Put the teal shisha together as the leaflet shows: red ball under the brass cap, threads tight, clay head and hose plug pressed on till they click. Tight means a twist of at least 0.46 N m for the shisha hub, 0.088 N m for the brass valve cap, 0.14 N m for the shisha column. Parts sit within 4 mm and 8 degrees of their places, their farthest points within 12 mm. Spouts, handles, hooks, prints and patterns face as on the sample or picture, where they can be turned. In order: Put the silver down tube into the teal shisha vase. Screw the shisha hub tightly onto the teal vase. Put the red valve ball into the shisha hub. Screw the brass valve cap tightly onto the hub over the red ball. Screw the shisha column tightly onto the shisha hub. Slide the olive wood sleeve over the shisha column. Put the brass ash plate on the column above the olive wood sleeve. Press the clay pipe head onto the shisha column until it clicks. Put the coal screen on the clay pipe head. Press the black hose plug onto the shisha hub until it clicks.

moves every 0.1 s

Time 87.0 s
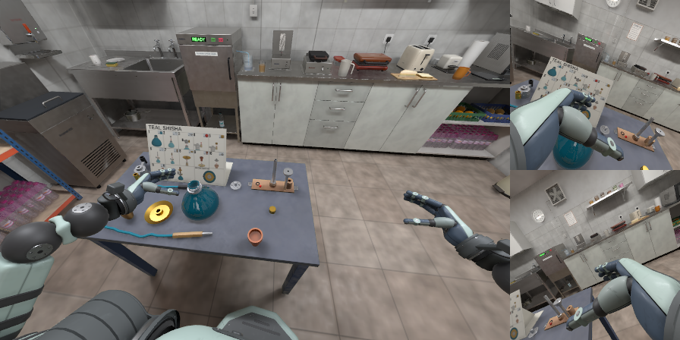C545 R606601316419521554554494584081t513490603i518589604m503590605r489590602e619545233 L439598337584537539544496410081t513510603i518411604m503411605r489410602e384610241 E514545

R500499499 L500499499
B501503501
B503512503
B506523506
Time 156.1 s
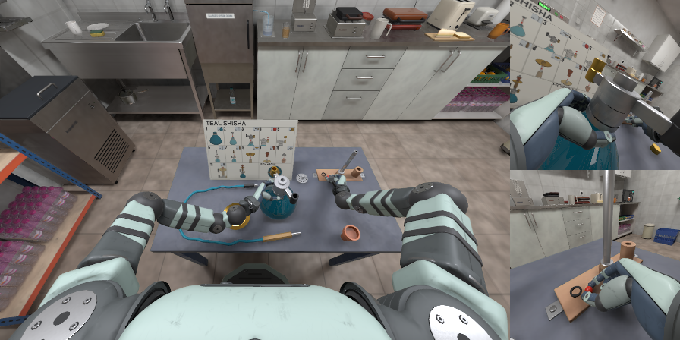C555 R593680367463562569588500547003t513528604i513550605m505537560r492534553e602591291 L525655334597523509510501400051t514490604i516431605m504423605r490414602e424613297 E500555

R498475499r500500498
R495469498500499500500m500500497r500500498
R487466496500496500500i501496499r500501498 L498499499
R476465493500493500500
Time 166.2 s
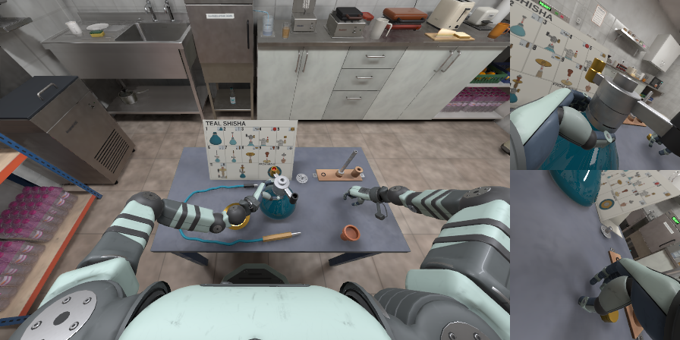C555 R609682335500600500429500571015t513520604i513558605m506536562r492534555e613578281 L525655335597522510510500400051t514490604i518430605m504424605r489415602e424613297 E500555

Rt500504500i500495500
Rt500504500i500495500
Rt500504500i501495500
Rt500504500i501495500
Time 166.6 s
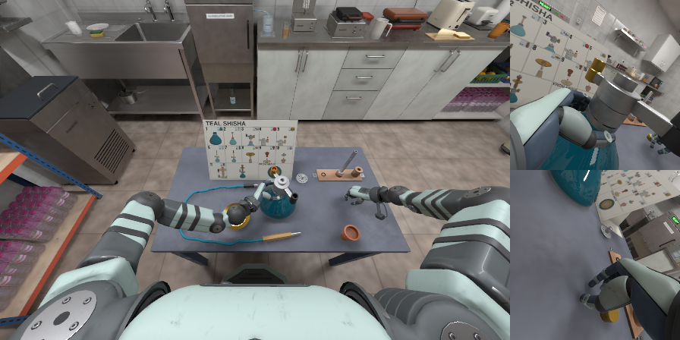C555 R609682335500600500429500571007t513524605i513552606m506536562r492534555e613578281 L525655335597522510510500400051t514490604i518430605m504424605r489415602e424613297 E500555

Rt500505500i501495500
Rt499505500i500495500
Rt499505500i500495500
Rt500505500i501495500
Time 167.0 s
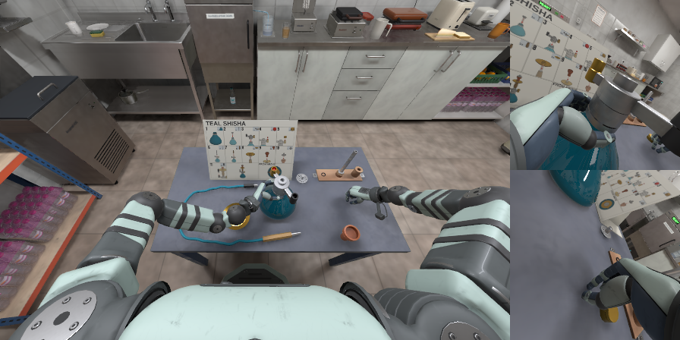C555 R609682335500600500429500571000t512530605i514546606m506536562r492534555e613578281 L525655335597522510510500400051t514490604i518430605m504424605r489415602e424613297 E500555

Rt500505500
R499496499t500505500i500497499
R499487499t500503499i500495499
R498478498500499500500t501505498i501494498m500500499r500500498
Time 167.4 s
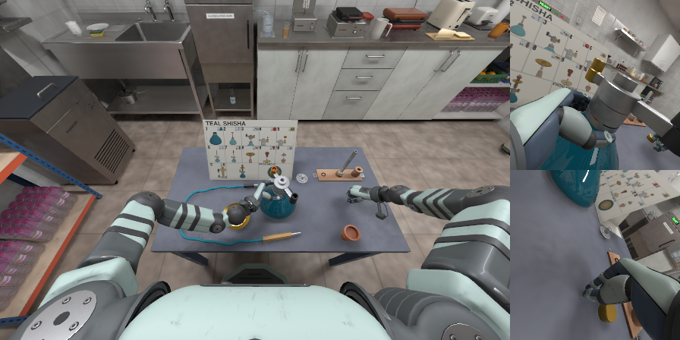C555 R609680335500600500429500571000t512533605i514542605m506536562r492534555e613576281 L525655334597522510510500400051t514490604i518430605m504424605r489415602e423613296 E500555

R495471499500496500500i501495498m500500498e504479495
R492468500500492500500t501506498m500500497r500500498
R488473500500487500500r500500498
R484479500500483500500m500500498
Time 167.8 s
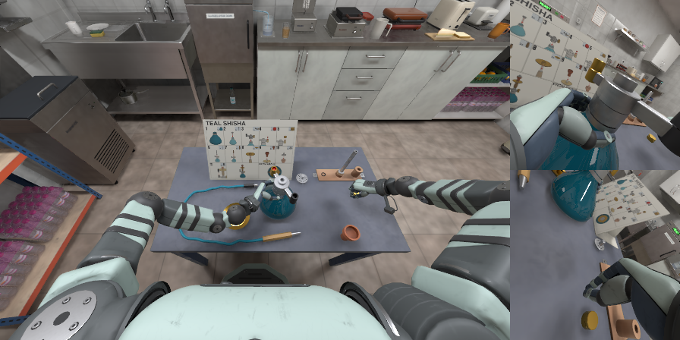C555 R607668335500600500422500562000t512534604i514542605m506536559r492534553e614566280 L525654335597522510510500400051t514490604i518430605m504424605r489415602e423613297 E500555

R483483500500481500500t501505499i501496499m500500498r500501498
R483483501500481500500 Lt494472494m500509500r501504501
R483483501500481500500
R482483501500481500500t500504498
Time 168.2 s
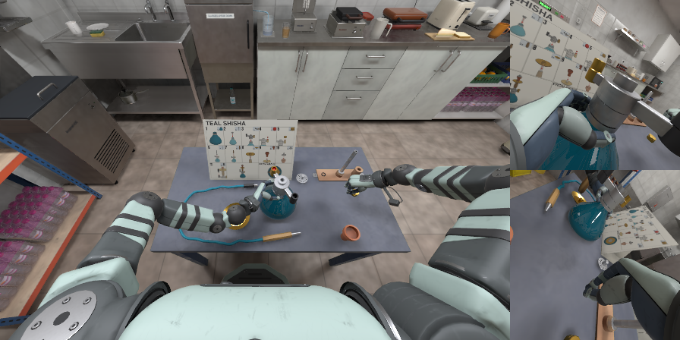C555 R599661336500600500407500537000t513534605i515543605m506537558r492535551e610561284 L525654334597522510510500400051t514490604i518430605m504424605r490415602e423613297 E500555

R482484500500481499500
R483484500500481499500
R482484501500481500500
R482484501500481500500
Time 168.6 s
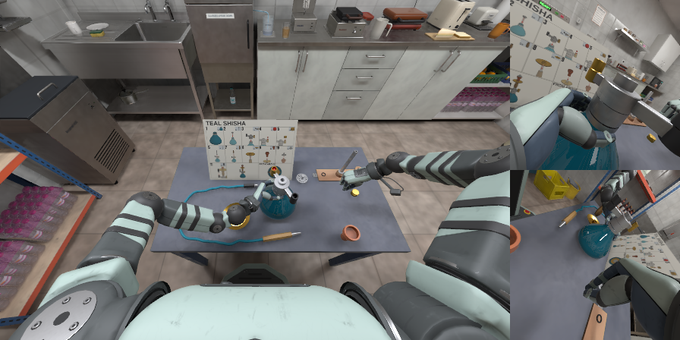C555 R592654337501600501400501509000t512534604i515542605m506536557r492535551e604556289 L525654334597522510510500400051t514491605i518430605m504424605r490415602e424613297 E500555

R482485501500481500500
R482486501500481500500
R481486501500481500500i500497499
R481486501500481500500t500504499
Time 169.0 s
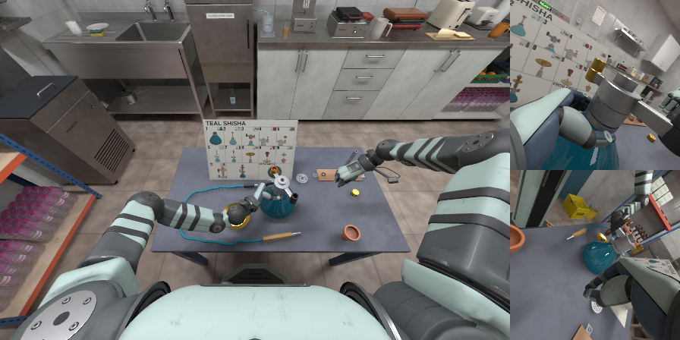C555 R585648338501600501402501480000t512534604i515542605m506536557r492535551e597553294 L525654334597522510510500400051t514491605i518430605m504424605r490415602e424613297 E500555

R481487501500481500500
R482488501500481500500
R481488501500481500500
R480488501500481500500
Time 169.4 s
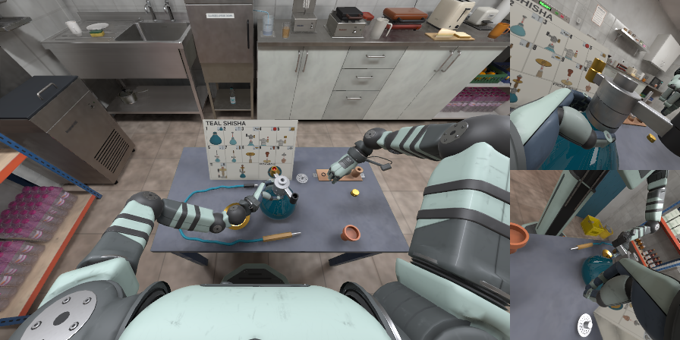C555 R577643339500600501412501452000t512533604i515542605m506536557r492535551e589551299 L525654334597522510510500400051t514491605i518430605m504424605r490415602e424613296 E500555

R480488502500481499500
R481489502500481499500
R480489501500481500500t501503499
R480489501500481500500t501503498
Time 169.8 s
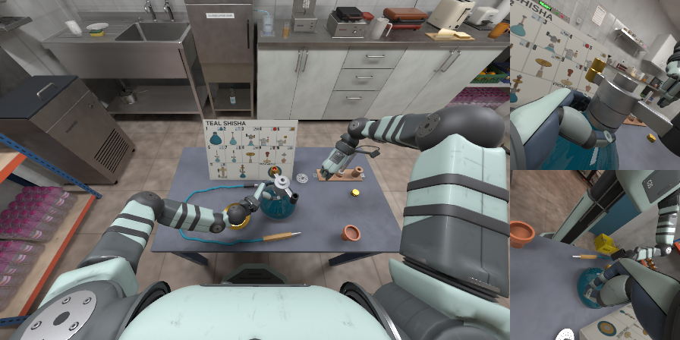C555 R569639340501600501430501429000t512533604i515542605m506536557r492535551e579549302 L525654334597522510510500400051t514491605i518430605m504424605r490415602e424613296 E500555

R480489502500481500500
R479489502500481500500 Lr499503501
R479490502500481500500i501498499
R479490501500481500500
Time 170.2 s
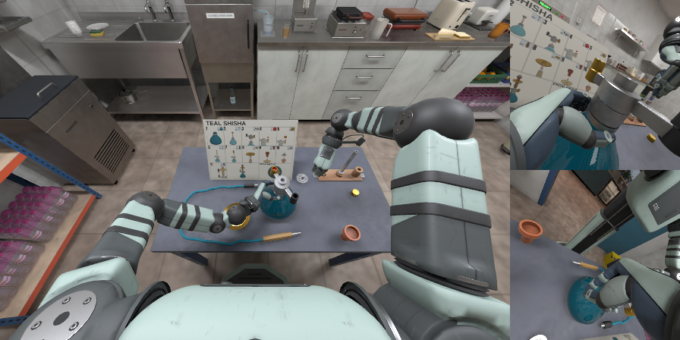C555 R560634341501600501453501412000t512533604i515542605m506536557r492535551e570548305 L525654334597522510510500400051t514490605i518430605m504424605r490414602e424613296 E500555

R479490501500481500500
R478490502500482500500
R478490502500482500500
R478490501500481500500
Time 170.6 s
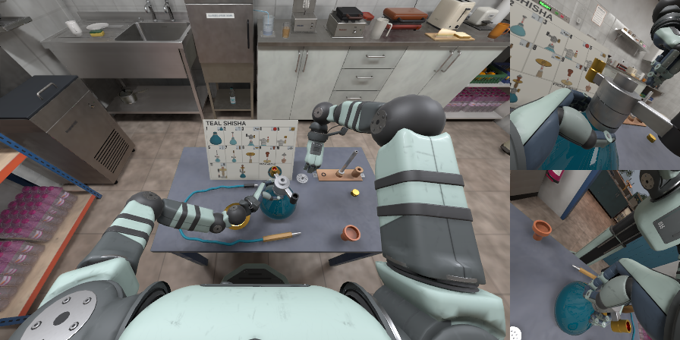C555 R551630342500600501480501402000t512532604i516540605m506536557r492535551e561548307 L525654334597522510510500400051t514491605i518430605m504424605r490414602e424613296 E500555

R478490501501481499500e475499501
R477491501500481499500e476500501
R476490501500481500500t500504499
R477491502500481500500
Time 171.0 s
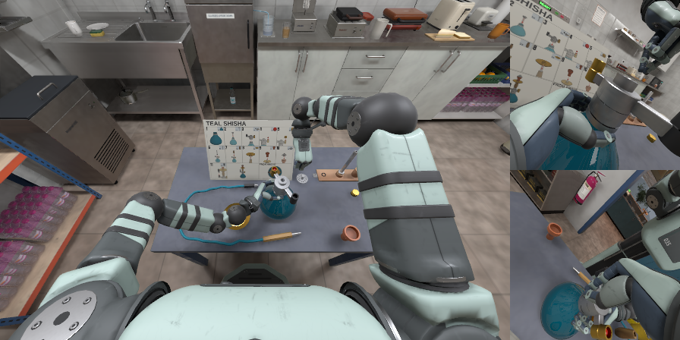C555 R542627344501600501509501400000t512532604i516540605m506536557r492535551e550548307 L525655334597522510510500400051t514490605i518430605m504424605r490414602e424613296 E500555

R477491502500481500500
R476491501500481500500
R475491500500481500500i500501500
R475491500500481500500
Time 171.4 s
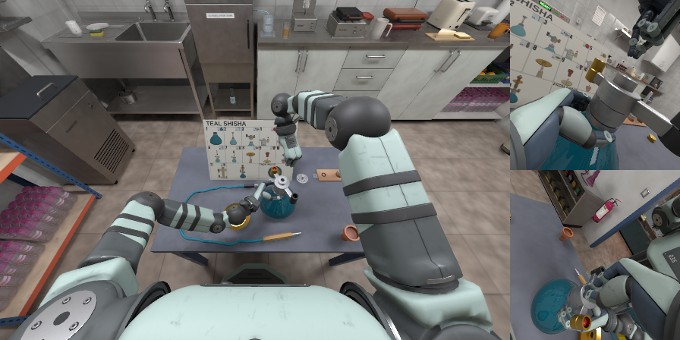C555 R531623345501600501537501407000t512532604i516540605m506536557r492535551e541549306 L525655334597522510510500400051t514490605i518430605m504424606r490414602e424613296 E500555

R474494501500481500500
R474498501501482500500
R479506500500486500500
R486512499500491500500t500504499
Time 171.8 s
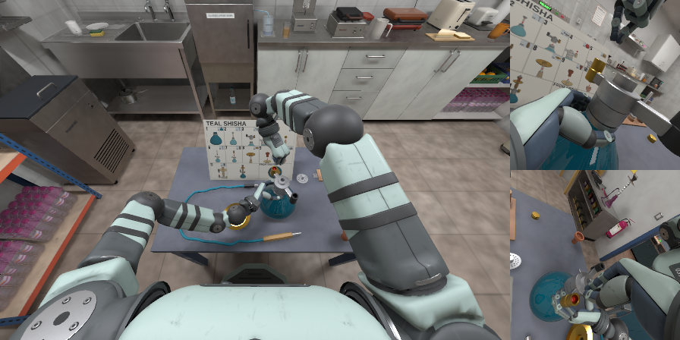C555 R521623346500600501560501420000t512532604i516540605m506536557r492535551e532553305 L525655334597522510510500400051t513490605i518429605m504424606r490414602e424613296 E500555

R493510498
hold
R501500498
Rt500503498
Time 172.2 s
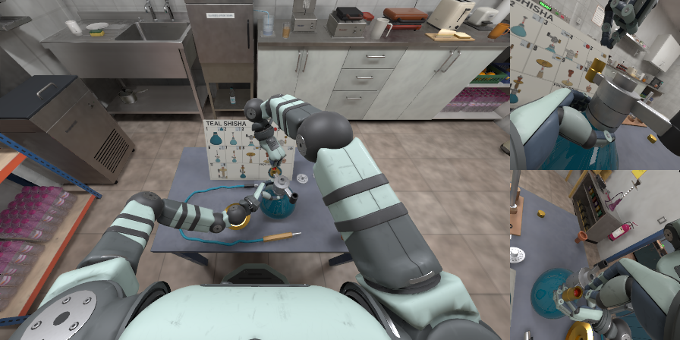C555 R519625346500600501563501422000t512532604i516540605m506536557r492535551e531555305 L525655334597522510510500400051t513490605i518429605m504424606r490414602e424613296 E500555

R501497498
R502489498500502500500t500496500i499508502m500500501r500500501
R503481498500505500500t500484501i499522503m500500503r500499503
R507482498500511500500t500476501i498531502m500500505r500499504
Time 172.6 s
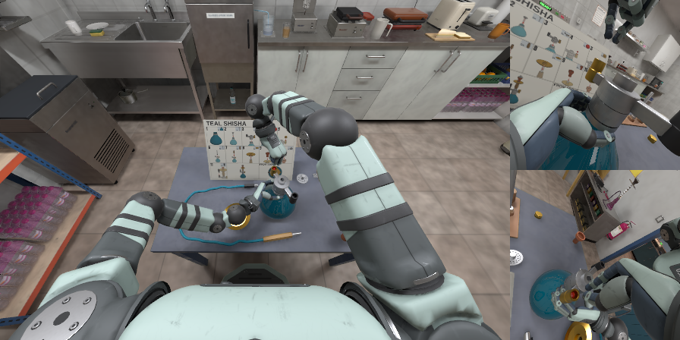C555 R519621346500600501560501420002t512527604i515547606m506536559r492534552e532552305 L525655335597522510510500400051t513490605i518429605m504423606r490414602e424613296 E500555

R510488497500517500500i498525499
R511494498500519500500 Lt495473494m500510499
R511497498500519500500t500496499i499505497
R512499498501519500500t501500500
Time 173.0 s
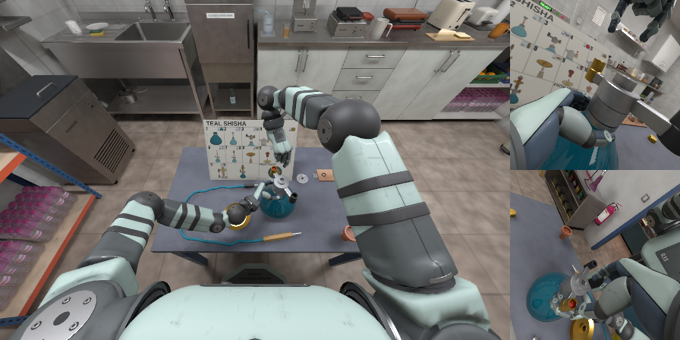C555 R524618346501600501536501407033t512508604i513570606m506536562r492534555e540549306 L525655335597522510510500401051t513489605i518429605m504423606r490414602e424613296 E500555

R513499498501519500500
R513500498500519500500
R514501498500519500500i500499500
R516503498500519500500t500501500
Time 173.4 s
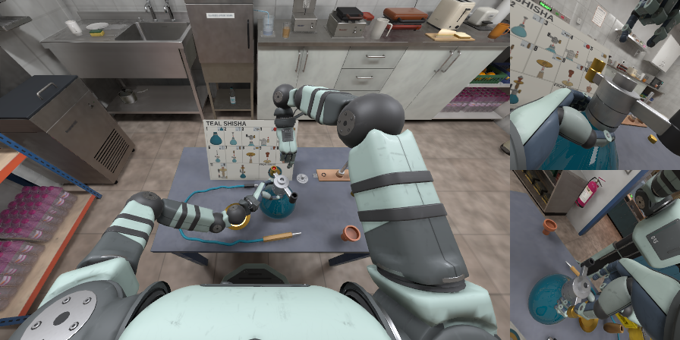C555 R530619346501600501508501400033t512508604i513571605m506536563r492534555e548547306 L525655335597522510510500401051t513489605i518429605m504423606r490414602e424613296 E500555

R517504498500519500500
R517506498500519500500i500499500
R517506498501519500500
R518507498501519500500
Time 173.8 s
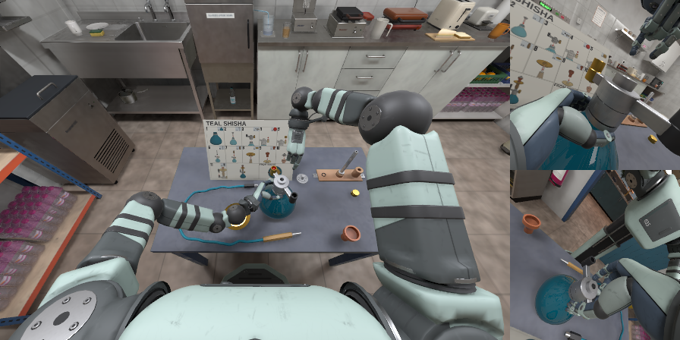C555 R537621346501600501479501402031t512509604i513569605m506536563r492534555e557546306 L525655335597522510510500401051t513489605i518429605m504423606r490414602e424613296 E500555

R519508498500519500500
R520508498500519500500
R520509498500519500500
R520509498500519500500
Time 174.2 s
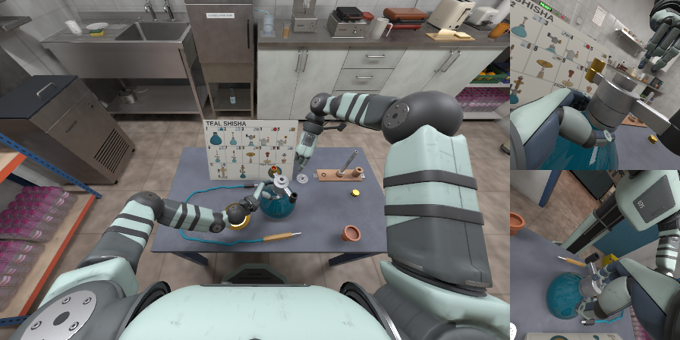C555 R546625346501600501451501413031t512509604i513569605m506536563r492534555e566546305 L525655335597523510510500401051t513489605i518429605m504423606r490413602e424613296 E500555

R520510498501519500500
R520510498501519500500
R521511497500519500500
R522512497500519500500
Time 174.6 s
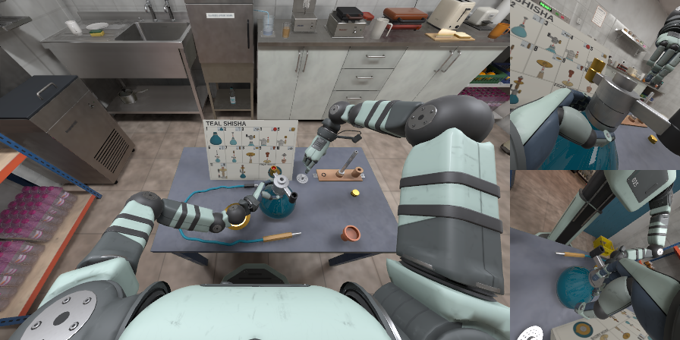C555 R555630346501600501428501430031t512509604i513569605m506536563r492534555e576547302 L525655335597523510510500401051t513489605i518429605m504423606r490413602e424613296 E500555

R522512497500519500500
R522511498500519500500
R522512497501519500500 Lt496474494i500517498m499511499
R523513497501519500500
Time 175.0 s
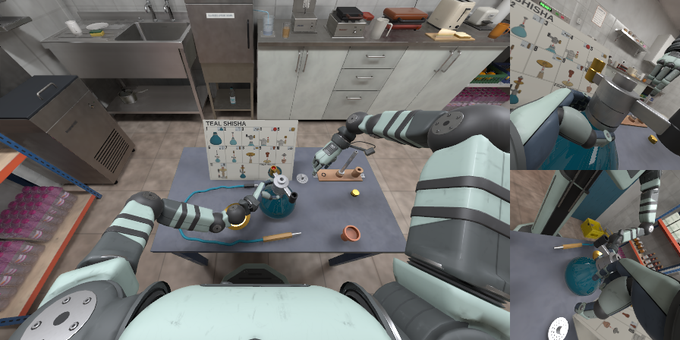C555 R565636345501600501411501454031t512509604i513569605m506536563r492534555e585548299 L525655335597523510510501401051t514489605i518429605m504423606r490413602e424613296 E500555

R523512497500519500500
R523513497500519500500
R524514498500519500500e522512490
R524514498500518500500e522513489
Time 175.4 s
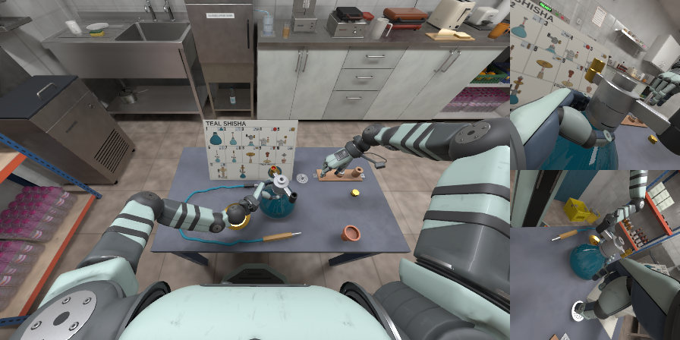C555 R576642345501600500402501482031t512509604i513569605m506536563r492534555e594551295 L524655335597522510510501401051t513489605i517429605m503423606r490413602e424613296 E500555

R525514497500519500500
R525514498501519500500
R526515498501519500500
R526515498500519500500
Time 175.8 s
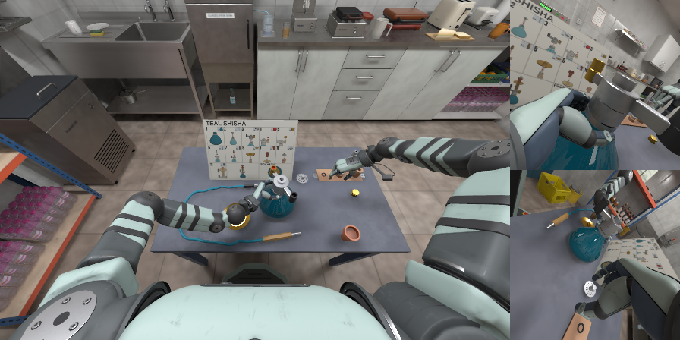C555 R587649345500600500401500511031t512509604i513569605m506536563r492534555e603556290 L524654335597523510510501401051t513489605i517429605m503423606r489413602e424613296 E500555

R527515498500519499500
R528516499500519499500
R529517500500519500500
R530518500501519500500
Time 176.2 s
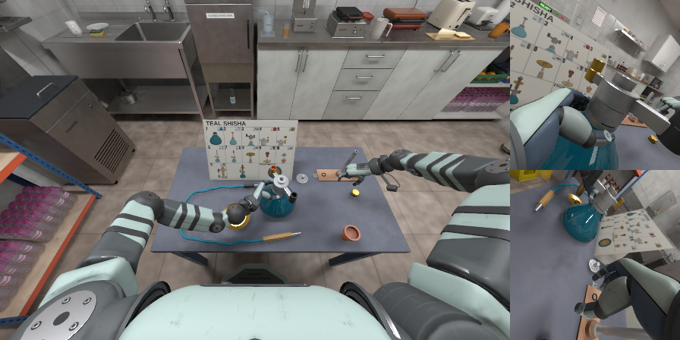C555 R600657345500600500408501539031t512509604i513569605m506536563r492534555e609563285 L524654335597523510510501401051t513489605i517429605m503423606r489413602e424613296 E500555

R532519500501519500500
R532519501500519500500
R531518501500519500500
R527516500501516500500
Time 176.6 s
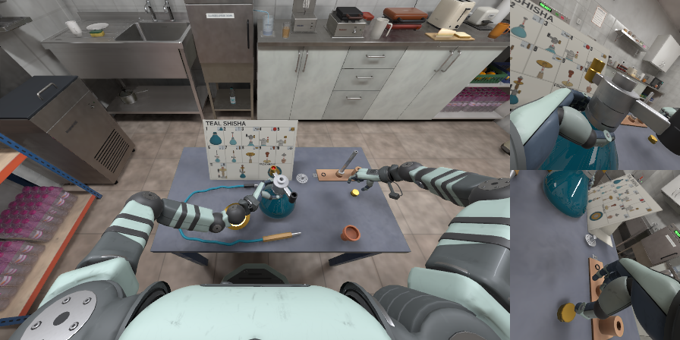C555 R614666346500600500423500564031t512509604i513569605m506536563r492534555e613573281 L524654335597523510510501401051t513489605i517429605m503423606r489413602e423613296 E500555

R522513499501513500500
R512507499500508499500
R503501499
hold
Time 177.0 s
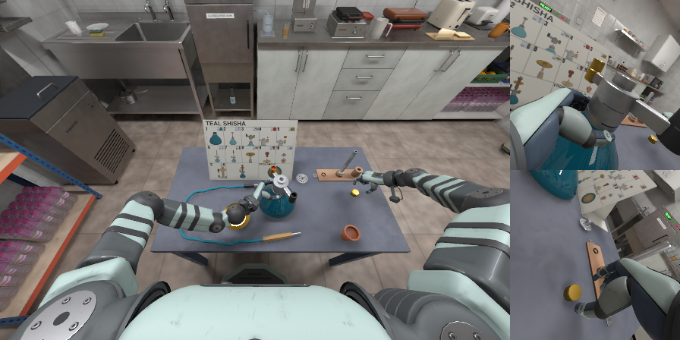C555 R621670346500600500432500573031t512509604i513569605m506536563r492534555e614578280 L524654335597523510510501401051t513489605i517429605m503423606r489413602e423613296 E500555

hold
hold
hold
R497507498501500500500
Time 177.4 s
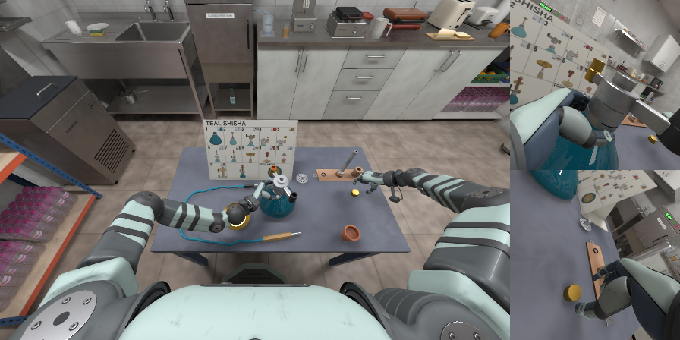C555 R621670346501600500432501573031t512509604i513569605m506536563r492534555e614577280 L524654335597523510510501401051t513489605i517429605m503423606r489413602e423613296 E500555

R496516498
R497520498
R497518499
R498515499
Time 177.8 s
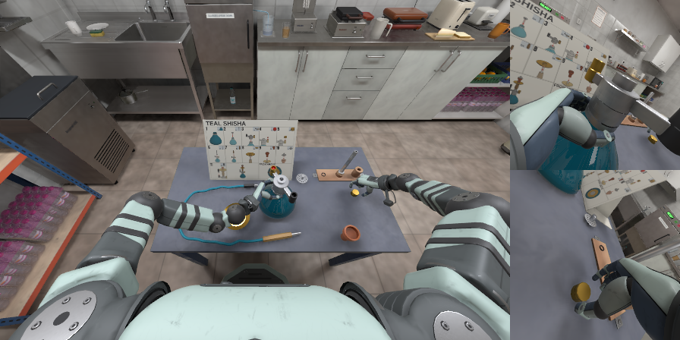C555 R620678346500600500431500573031t512509604i513569605m506536563r492534555e612585281 L524654335597523510510501401051t513489605i517429605m503423606r489413602e423613296 E500555

R499512499
R499506498
hold
hold
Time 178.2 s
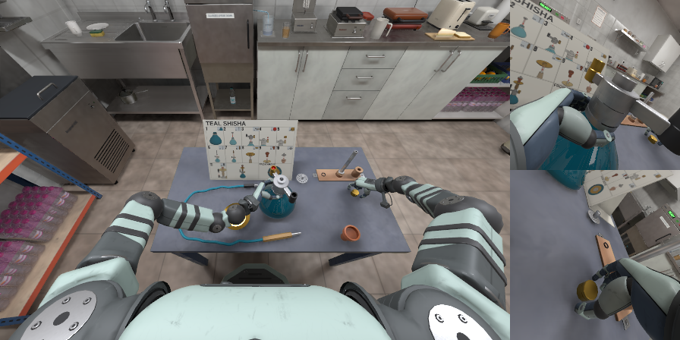C555 R619682346500600500431500573031t512509604i513569605m506536563r492534555e611589282 L524654335597523510510501401051t513489605i517429605m503423606r489413602e423613296 E500555

hold
hold
hold
Rt500503500i500497500
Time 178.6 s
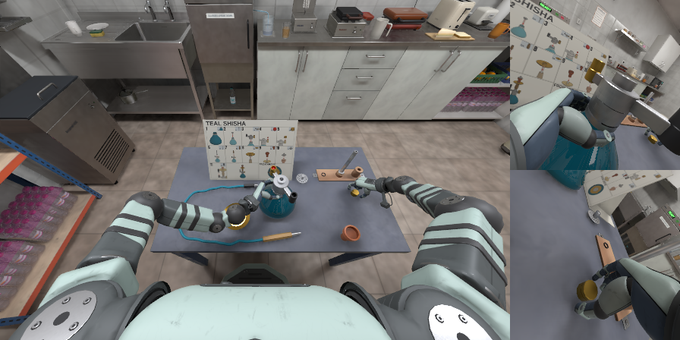C555 R619682346500600500431500573031t512509604i513569605m506536563r492534555e611589282 L524654335597523510510501401051t513489605i517429605m503423606r489413602e423613296 E500555

Rt500505500i500495500
Ri500495500
Rt500504500i500495500
Rt500504500i500495500
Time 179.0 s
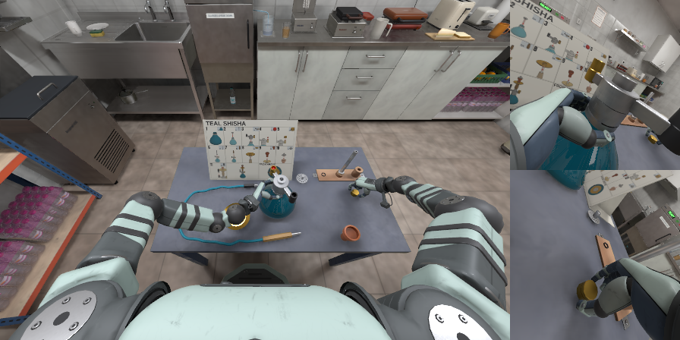C555 R620682346500600500431500573024t512514604i513564605m506536563r492534555e611589282 L524654335597523510510501401051t513489605i517429605m503423606r489413602e423613296 E500555

Rt500504500i500495500
Rt500504500i500495500
Rt500504500i500495500
Rt500499500
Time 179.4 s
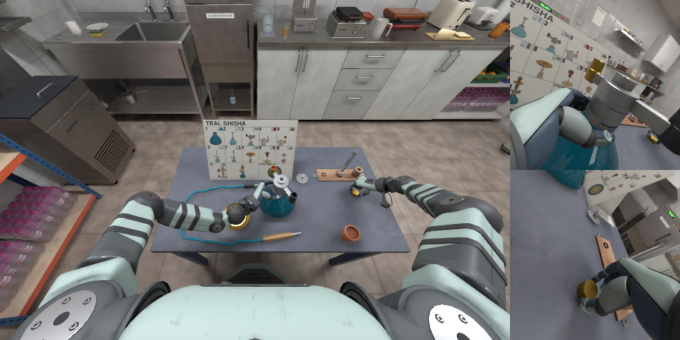C555 R619682346500600500431500573018t513517605i513559606m506536563r492534555e611589282 L524654335597523510510501401051t513489605i517429605m503423606r489413602e423613296 E500555

Rt501506499i501493498m500500499
Rt501514497i502487496m500500497r500500498
Rt501520495i502483494
R499493499i502484495m500500497r500500497
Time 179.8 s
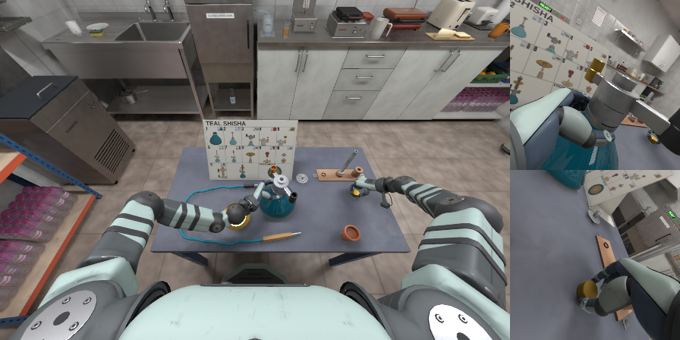C555 R619682346500600500431500573016t513518604i513556605m506537560r492534554e611589282 L524654335597523510510501401051t513489605i517429605m503423606r489413602e423613296 E500555

R499483499t501520495i502483495m500500497
R497473498501498500500t502519495r500500498
R493468498500495501500m500500497r500500498
R487469498500491500500
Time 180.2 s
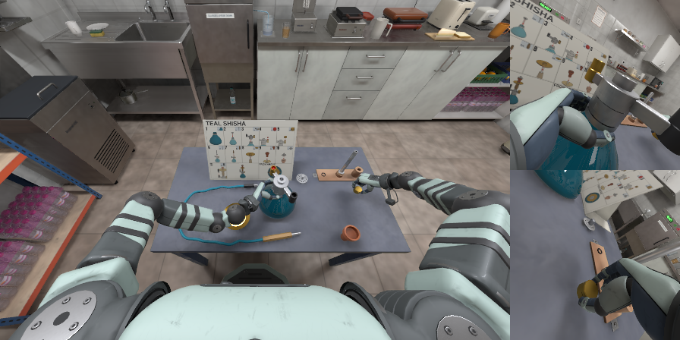C555 R618673346500600501429499570015t513519604i512557605m506537557r492534551e613580281 L524654335597523510510501401051t513489605i517428605m503423606r489413602e423613296 E500555

R480473498500486500500i503482494m500500497r500500498
R476478498500482500500
R476480498500481500500m500500498r500501498
R476481498500481500500
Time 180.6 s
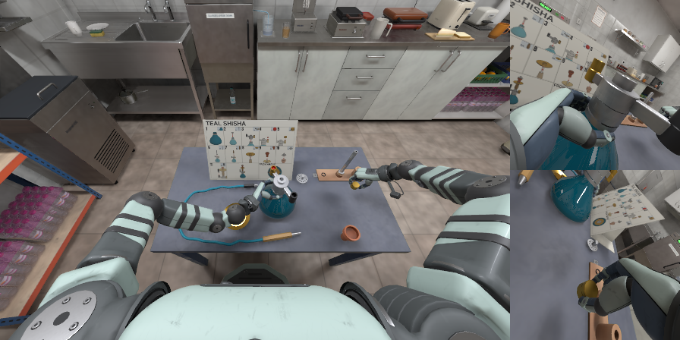C555 R610663346500600501414499551015t513519604i512557605m506537554r492534549e611571283 L524654335597523510510501401051t513489605i517429605m503423606r489413602e423613296 E500555

R475481498500482500500
R475480498500482499500t501518495m500501499r500501499 Lt495475494i501518498m501511498
R476480498500481499500
R476481498500481500500
